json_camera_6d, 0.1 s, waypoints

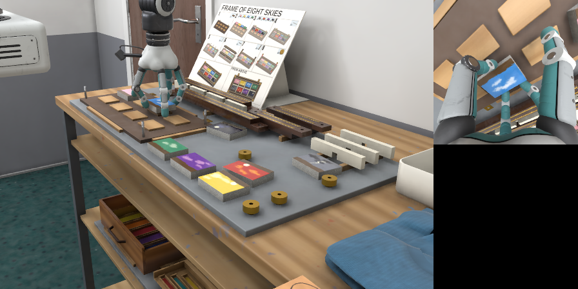R -152 -116 1198, -3 91 41, 84 -20 51, 59, tips 0 -38 147, 90 -30 145, 22 30 147, -22 30 147, -89 -29 145. Base. Camera 369, 0 -93 -36
{"arm": {"position": [-0.152, -0.116, 1.198], "rotation": [-0.547, -0.357, 0.757, 0.836, -0.198, 0.511], "gripper": 0.059, "thumb": [0.000, -0.038, 0.147], "index": [0.090, -0.030, 0.145], "middle": [0.022, 0.030, 0.147], "ring": [-0.022, 0.030, 0.147], "little": [-0.089, -0.029, 0.145]}, "base": [0.000, 0.000, 0.000]}

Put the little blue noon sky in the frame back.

{"arm": {"position": [-0.151, -0.108, 1.202], "rotation": [-0.549, -0.349, 0.760, 0.835, -0.196, 0.514], "gripper": 0.044, "thumb": [0.000, -0.030, 0.145], "index": [0.098, -0.032, 0.140], "middle": [0.022, 0.025, 0.146], "ring": [-0.023, 0.026, 0.146], "little": [-0.098, -0.032, 0.141]}, "base": [0.000, 0.000, 0.000]}
